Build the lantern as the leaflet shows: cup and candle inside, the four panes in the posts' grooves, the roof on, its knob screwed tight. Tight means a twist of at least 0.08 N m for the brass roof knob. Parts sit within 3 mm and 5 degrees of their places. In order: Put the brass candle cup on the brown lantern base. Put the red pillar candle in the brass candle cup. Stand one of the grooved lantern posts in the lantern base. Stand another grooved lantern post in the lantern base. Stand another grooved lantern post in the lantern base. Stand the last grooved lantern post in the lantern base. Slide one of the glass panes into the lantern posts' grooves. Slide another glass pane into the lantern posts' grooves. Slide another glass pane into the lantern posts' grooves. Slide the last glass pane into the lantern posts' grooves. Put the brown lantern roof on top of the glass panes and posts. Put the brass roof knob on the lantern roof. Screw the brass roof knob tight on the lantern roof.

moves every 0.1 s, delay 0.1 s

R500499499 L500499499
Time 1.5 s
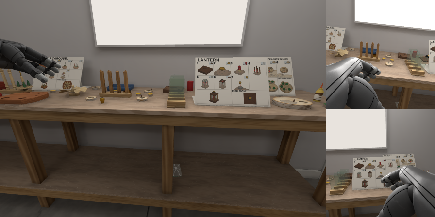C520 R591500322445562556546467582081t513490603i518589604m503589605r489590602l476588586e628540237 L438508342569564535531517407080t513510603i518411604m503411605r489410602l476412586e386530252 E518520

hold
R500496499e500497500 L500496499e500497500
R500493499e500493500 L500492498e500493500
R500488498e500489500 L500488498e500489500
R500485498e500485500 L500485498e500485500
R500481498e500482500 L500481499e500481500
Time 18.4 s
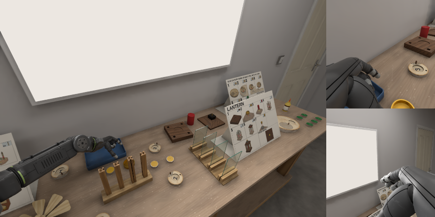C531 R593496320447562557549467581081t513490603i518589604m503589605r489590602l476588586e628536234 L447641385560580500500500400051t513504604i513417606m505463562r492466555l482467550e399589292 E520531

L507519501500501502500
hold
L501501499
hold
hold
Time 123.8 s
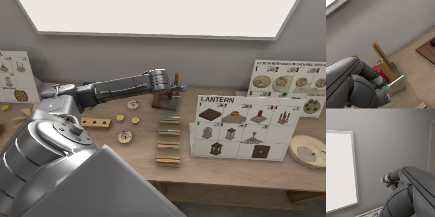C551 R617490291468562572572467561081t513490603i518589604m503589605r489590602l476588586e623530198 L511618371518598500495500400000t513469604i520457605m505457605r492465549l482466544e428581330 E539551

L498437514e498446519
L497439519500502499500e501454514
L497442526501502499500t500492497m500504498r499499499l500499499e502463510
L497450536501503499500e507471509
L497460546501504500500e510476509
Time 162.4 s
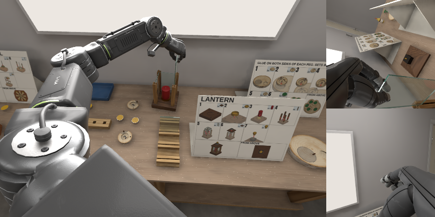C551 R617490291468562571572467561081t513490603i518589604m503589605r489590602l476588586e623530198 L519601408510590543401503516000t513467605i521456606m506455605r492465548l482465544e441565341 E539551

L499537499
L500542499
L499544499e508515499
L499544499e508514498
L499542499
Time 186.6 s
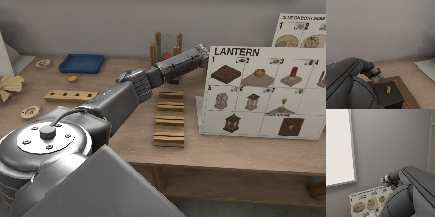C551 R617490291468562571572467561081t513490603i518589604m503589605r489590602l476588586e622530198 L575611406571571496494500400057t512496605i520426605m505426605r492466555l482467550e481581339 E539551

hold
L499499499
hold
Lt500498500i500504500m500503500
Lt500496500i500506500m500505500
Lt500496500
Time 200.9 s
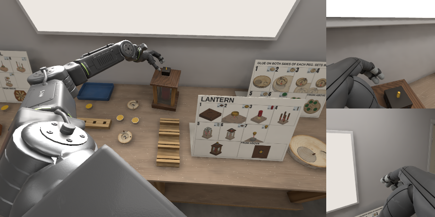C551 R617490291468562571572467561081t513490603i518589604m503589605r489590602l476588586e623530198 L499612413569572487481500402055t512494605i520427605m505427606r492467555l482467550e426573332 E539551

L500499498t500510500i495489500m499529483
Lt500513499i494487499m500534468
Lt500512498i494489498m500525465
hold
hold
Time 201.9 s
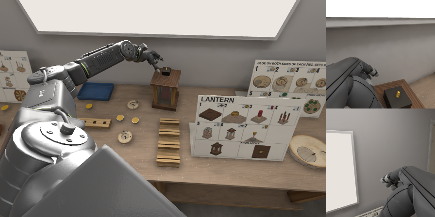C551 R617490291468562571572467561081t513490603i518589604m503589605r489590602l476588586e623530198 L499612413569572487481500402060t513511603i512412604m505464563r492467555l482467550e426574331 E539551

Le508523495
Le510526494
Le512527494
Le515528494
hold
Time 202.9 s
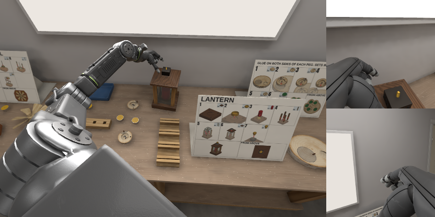C551 R617490291468562571572467561081t513490603i518589604m503589605r489590602l476588586e623530198 L499612413568572487482500402060t513511603i512412604m505464563r492467555l482467550e430587328 E539551

L464499470502500507500t500489501i500512501e458485479
L455498463502501509500t500488500i500510500e449474474
L452497458502502510500t500489500e448468470
L453498457502502510500t500494500i500506499e456477466
L455498457501503510500t500493500i500503500e466496459
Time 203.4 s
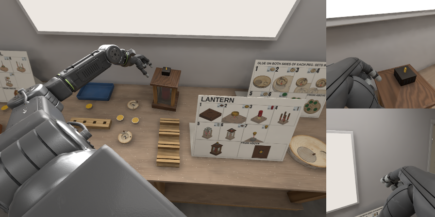C551 R617490291468562571572467561081t513490603i518589604m503589605r489590602l476588586e623530198 L481611399560580490482501402037t513495604i513426606m505464563r492467555l482467550e410577315 E539551

L453498457501502511500t500496500i500504500e474511455
L450498457502502511500t500495500i500503500e479517451
L448498457502502511500t500499500i500502500
L448499457502502511500t500496500i500504500
L449500457501502511500t500501500i500500499
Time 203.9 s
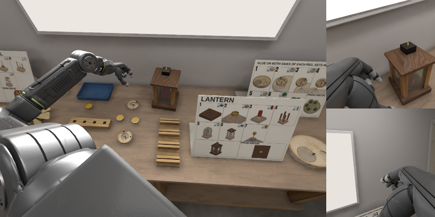C551 R617490291468562571572467561081t513490603i518589604m503589605r489590602l476588586e623530198 L460611381546588492479502402029t513489604i513432605m505464563r492467555l482467550e400584293 E539551

L450503458501502511500t500501500i500499500
L450506458501502511500
L451511459502501511500
L452515459502501511500e504513450
L453521460502501510500e507512451
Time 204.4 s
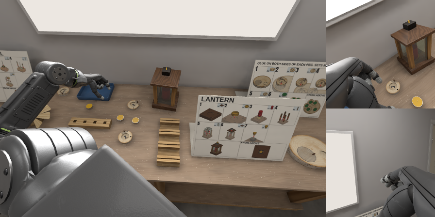C551 R617490292468562571572467561081t513490603i518589604m503589605r489590602l476588586e623530199 L438614363531595494478501403030t513490604i513431605m505464563r492467555l482467550e399589270 E539551

L454527461501502510500e509510453
L456532462501502510500e514513456
L458536464501501509500e519517460
L461539466502501509500e520515463
L462541467502501509500e522516467
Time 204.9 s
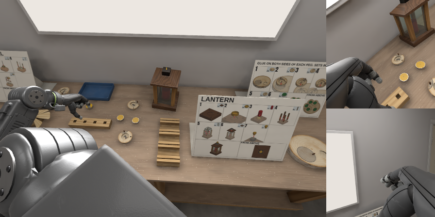C551 R617490292468562571572467561081t513490603i518589604m503589605r489590602l476588586e623530199 L418628346516599497476501403030t513490604i513431605m505464563r492467555l482467550e406595251 E539551

L462542467502501509500e524517471
L462542467502501508500e522514475
L465542469501501508500e518509479
L469542473501501507500
L478538481501500505500
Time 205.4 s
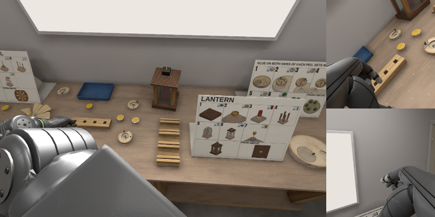C551 R617490292468562571572467561081t513490603i518589604m503589605r489590602l476588586e623530199 L401646332504600499474500403030t513490604i513431605m505464563r492467555l482467550e415601240 E539551

L488531490
L495519496500500502500
hold
hold
hold
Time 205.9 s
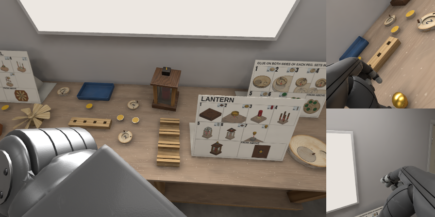C551 R617490292468562571572467561081t513490603i518589604m503589605r489590602l476588586e623530199 L397657328500600500474500404030t513490604i513431605m505464563r492467555l482467550e417603240 E539551

hold
hold
hold
L499501501
hold
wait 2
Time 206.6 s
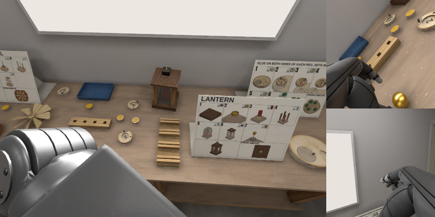C551 R617490292468562572572467561081t513490603i518589604m503589605r489590602l476588586e623530199 L396657329500600500474500404030t513490604i513431605m505464563r492467555l482467550e417603240 E539551

L500509499
L501518498
L501524498
L501524499
L500522500
L500519499500500500500
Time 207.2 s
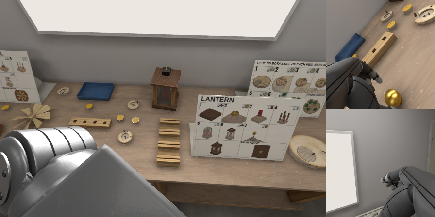C551 R617490292468562572572467561081t513490603i518589604m503589605r489590602l476588586e623530199 L397665328500600500474500403030t513490604i513431605m505464563r492467555l482467550e419606242 E539551

L500512499
L500506499
hold
hold
hold
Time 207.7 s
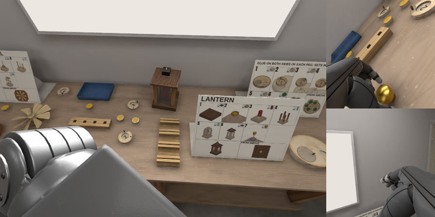C551 R617490292468562572572467561081t513490603i518589604m503589605r489590602l476588586e623530199 L397670328500600500474500404030t513490604i513431605m505464563r492467555l482467550e420607243 E539551

Lt500495500i500505500
hold
Lt500495500i500505500
Lt500496500i500506500
Lt500496500
Lt500496500i500506500
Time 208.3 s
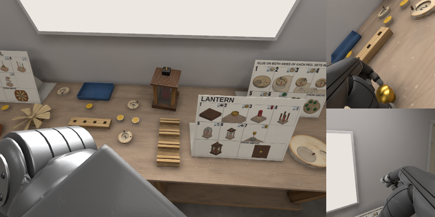C551 R617490292468562572572467561081t513490603i518589604m503589605r489590602l476588586e623530199 L397669328500600500474500404020t513484605i513439606m505464563r492467555l482467550e420607243 E539551

Lt500496500i500506500
Lt500496500i500506500
Lt500501500
Lt500494499i501508498m500500499l500500499
Lt501487497i502514496m501500497r500500498l500500498
Lt501480495i502518494
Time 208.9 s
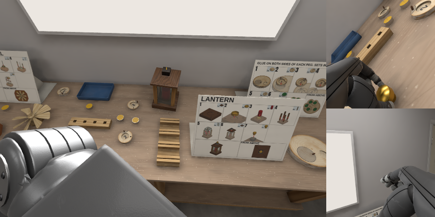C551 R617490292468562572572467561081t513490603i518589604m503589605r489590602l476588586e623530199 L397669328500600500474500404015t513482605i513444606m505464562r492467555l482467550e420607243 E539551

Li502516494m500500497r500500497l501500498
Lt502480494i503518494m500500497l501500498
Lr500500498
Lm500500497r500500498l500500498
hold
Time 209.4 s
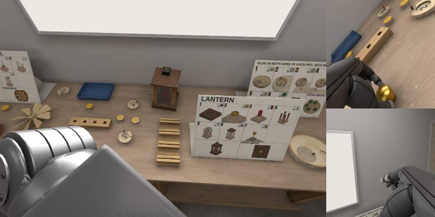C551 R617490292468562572572467561081t513490603i518589604m503589605r489590602l476588586e623530199 L397670328500600500474500403013t513480604i514444605m505464557r492467552l483467547e420607243 E539551

Lt502482495m500500497r500500498l500500498
L501493501
L502482502
L510471507500501500500t502481495m500499499r499499498l500499499
L522467516500502500500
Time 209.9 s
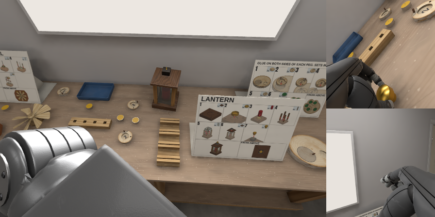C551 R617490292468562571572467561081t513490603i518589604m503589605r489590602l476588586e623530199 L398664329500600500474500404014t513480604i514444606m505463554r492467549l482467545e419605242 E539551

L535467525500503500500
L543470531500504499500
L546471534500504499500m500499499r500499499l500499499
L547472534500504499500e499509526
L547472534500504500500
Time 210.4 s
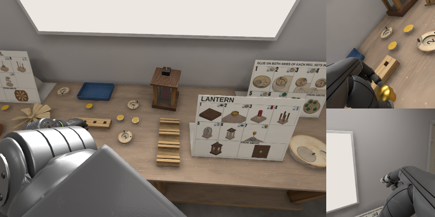C551 R617490292468562572572467561081t513490603i518589604m503589605r489590602l476588586e623530199 L416651343500600500468500405014t513480604i514444606m505462553r492465547l482466543e417606249 E539551

L547472534500504500500
L547472534501504500500
L547472534501504499500e489497543
L547471534501504499500e482487547
L547472534500504500500e481482552
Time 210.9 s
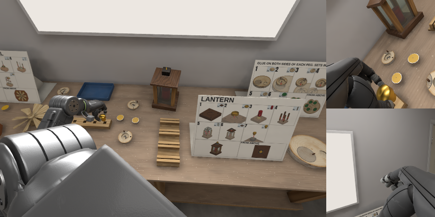C551 R617490292468562571572467561081t513490603i518589604m503589605r489590602l476588586e623530199 L437639359500600500463500407014t513480604i514444606m505462553r492465547l482465543e413607266 E539551

L547471534500504500500e485479556
L547472534500504499500e490478558
L547471534501504499500e492473560
L547471534501504499500t503481495r500499500e496469561
L547471534501504499500e504470561
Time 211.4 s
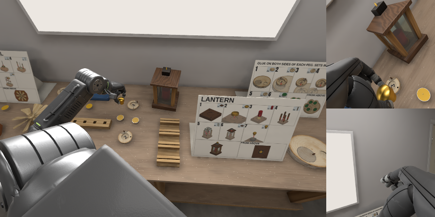C551 R617490291468562571572467561081t513490603i518589604m503589605r489590602l476588586e623530199 L458626375500600500457499410014t513480604i514444606m505462553r492465547l482465543e408596293 E539551

L547471534500504499500
L547471533500504499500
L547471534501504499500
L547471534501504499500e529474550
L546471534501503499500e535479546
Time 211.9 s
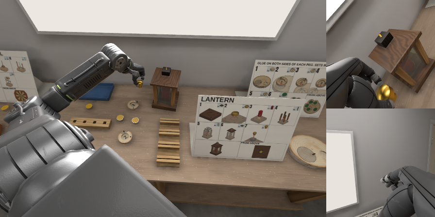C551 R617490291468562571572467561081t513490603i518589604m503589605r489590602l476588586e623530198 L479615391500600499452499413014t514480605i514444606m505462553r492464547l482465543e416584318 E539551

L546470534501503499500e541484542
L546470534501504499500e547487539
L547471534501505499500e550486536
L547474533501504499500e552486531
L541484527501504499500e544485524
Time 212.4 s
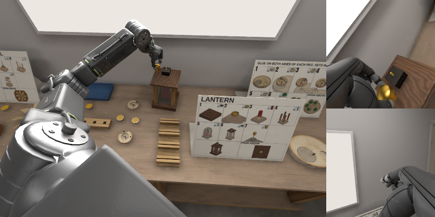C551 R617490291468562572572467561081t513490603i518589604m503589605r489590602l476588586e623530198 L497604405499600499447499415014t514480605i514444606m505462553r492464547l482465543e431578333 E539551

L528500517e530492514
L515509508
L505508502
hold
hold
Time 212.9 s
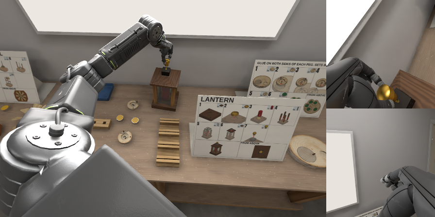C551 R617490291468562571572467561081t513490603i518589604m503589605r489590602l476588586e623530198 L507604412500600499445500416014t514480605i514444606m505462553r492464547l482465543e443575339 E539551

hold
hold
hold
hold
L500499498
hold
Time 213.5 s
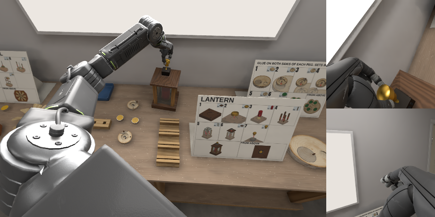C551 R617490291468562571572467561081t513490603i518589604m503589605r489590602l476588586e623530198 L507604412500600500445500417014t514480605i514444606m505462553r492464547l482465543e443575339 E539551

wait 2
L498501499500500501500
L497503499500500502500
L498503499500500502500
L499502499
L499501499
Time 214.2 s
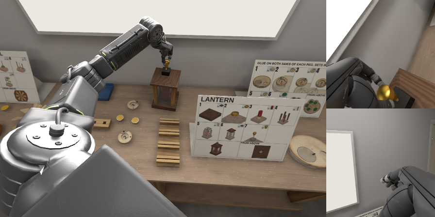C551 R617490291468562571572467561081t513490603i518589604m503589605r489590602l476588586e623530198 L506605412498600499445499417014t514480605i514444606m505462553r492464547l482465543e443576339 E539551

hold
hold
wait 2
L500500499501500501500
L500501499
L500502498
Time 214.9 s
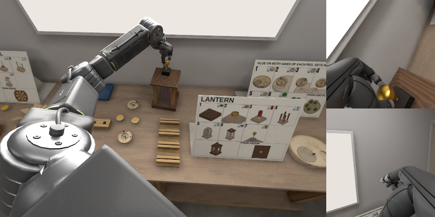C551 R617490291468562571572467561081t513490603i518589604m503589605r489590602l476588586e623530198 L506606412497600500445499417014t514480605i514444606m505462553r492464547l482465543e444576339 E539551

L499502498
L499502498
L499502499
L500502499
L500503499
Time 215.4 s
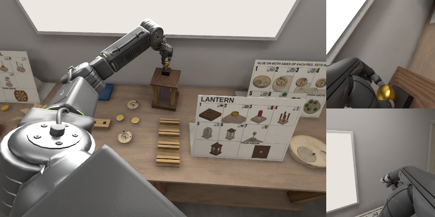C551 R617490291468562571572467561081t513490603i518589604m503589605r489590602l476588586e623530198 L506607412497600500445499417014t514480605i514444606m505462553r492464547l482465543e443576339 E539551

hold
L500502499
L499502499
L499503498
hold
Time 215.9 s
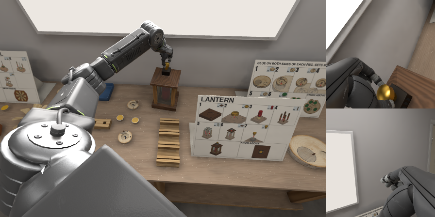C551 R617490291468562571572467561081t513490603i518589604m503589605r489590602l476588586e623530198 L506609412497600500445499417014t514480605i514444605m505462553r492464547l482465543e444577339 E539551

L499499499
hold
hold
hold
hold
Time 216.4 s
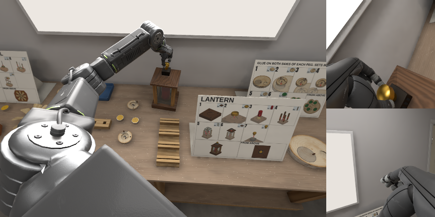C551 R617490291468562571572467561081t513490603i518589604m503589605r489590602l476588586e623530198 L506609412497600500445499417014t514480605i514444605m505462553r492464547l482465543e443577339 E539551

hold
Lt501490498i501510498
L500499499t500498499i500502499m500500501r500500501l500500501
Lt500505500i500495500m500500502r500501502
Lm500500503l500501502
Lt501503500i499497500r500500502
Lm500500502r500500502l501501502
Lt502500500
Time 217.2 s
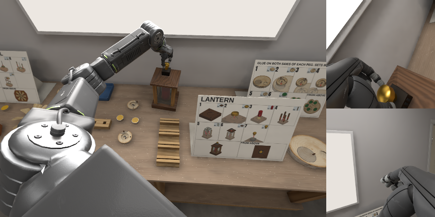C551 R617490291468562571572467561081t513490603i518589604m503589605r489590602l476588586e623530198 L506609412497600500445499417021t515485605i513440605m505462556r492465550l482467546e443577339 E539551

Lt501498500i499502500
Lt501493499i500506499m500500501r500500501
Lt500488498i501511498l500500501
Lt500486498i502513498
Lt497488498m500500501r500500501
Li503511497
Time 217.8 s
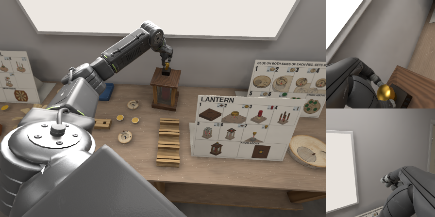C551 R617490291468562571572467561081t513490603i518589604m503589605r489590602l476588586e623530198 L506609412497600500445499417015t516481604i513444605m505462557r492465552l482467547e444577339 E539551

Lt496488498
Lt496488498i504512497
Lt495486498i504512497
Lt496485498i504513497
L499500499t497484498i503513497
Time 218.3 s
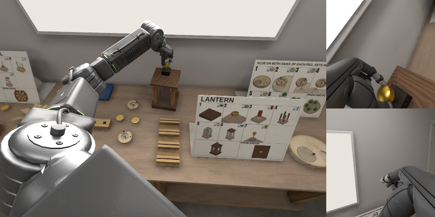C551 R617490291468562571572467561081t513490603i518589604m503589605r489590602l476588586e623530198 L506608412497600500445499416013t507480605i520445606m505462558r492465552l482467547e443577339 E539551

Li501513497m500500501
Lt501485498
Lt497498500i503501500
Lt496501500i504498500
Lt497503500i503497500
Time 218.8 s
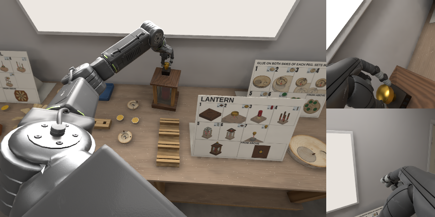C551 R617490291468562572572467561081t513490603i518589604m503589605r489590602l476588586e623530198 L506609412497600500445499416009t499477605i527448606m505462558r492465552l482467547e443577339 E539551

Lt503505500i498494500
Lt510507500i491493500
Lt515506500i486494500
Lt514503500i487498500
Lt508498499i492503499
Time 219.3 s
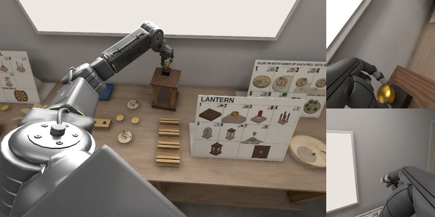C551 R617490291468562571572467561081t513490603i518589604m503589605r489590602l476588586e623530198 L506609412497600500445499417020t512484605i516440606m505462558r492465552l482467547e443577339 E539551

Lt504491498i498509498
Lt501487498i501513498
Lt498488498i502512498
hold
Lt497488498i503511497
Lt496488498i504512497
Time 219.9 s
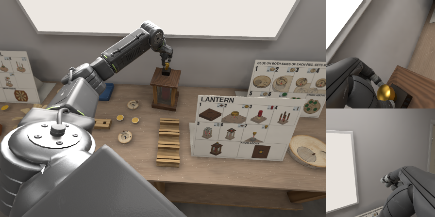C551 R617490291468562571572467561081t513490603i518589604m503589605r489590602l476588586e623530198 L506609412497600500445499417015t514481605i513444606m505462558r492465552l482467547e443577339 E539551

Lt496487498i505512497
Lt496486498i504512497
Lt497485498i502513497
Lt499484498i501513497
Li500513497
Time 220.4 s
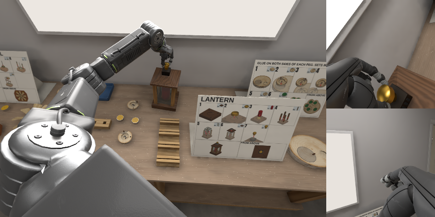C551 R617490291468562571572467561081t513490603i518589604m503589605r489590602l476588586e623530198 L506609412497600500445499416013t505479605i522446606m505462558r492465552l482467547e443577339 E539551

Lt497497500i503502500
Lt496500500i504499500
Lt496501500i503497500
Lt500503499i500496499
Lt507506500i494493500
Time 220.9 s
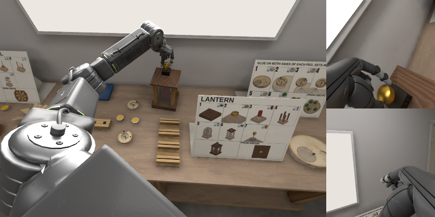C551 R617490291468562571572467561081t513490603i518589604m503589605r489590602l476588586e623530198 L506609412497600500445499416011t498478605i529447606m505462558r492465552l482467547e444577339 E539551

Lt514507500i488493500
Lt516505500i486495500
Lt511500499i490501499
Lt505493499i495507499
Lt501488498i500512498
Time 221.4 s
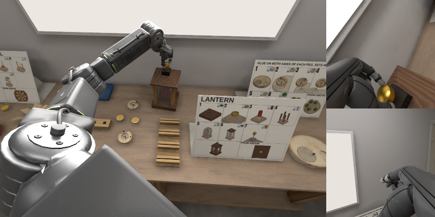C551 R617490291468562571572467561081t513490603i518589604m503589605r489590602l476588586e623530198 L506609412497600500445499417020t514484605i514440606m505462558r492465552l482467547e443577339 E539551

Lt500487498i501513498
Lt497489498i502512497
Lt497489498i503511497
Lt496488498i504511497
Lt496487498i505512497
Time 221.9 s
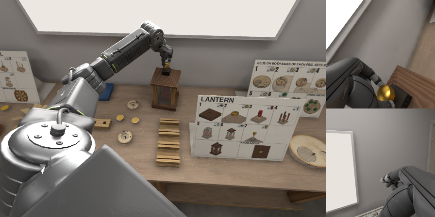C551 R617490291468562571572467561081t513490603i518589604m503589605r489590602l476588586e623530198 L506609412497600500445499417015t513481605i515444606m505462558r492465552l482467547e443577339 E539551

Lt496486498i504512497
Lt496485498i503513497
Lt498485498i502513497
Lt500485498
Lt502485498i499512497
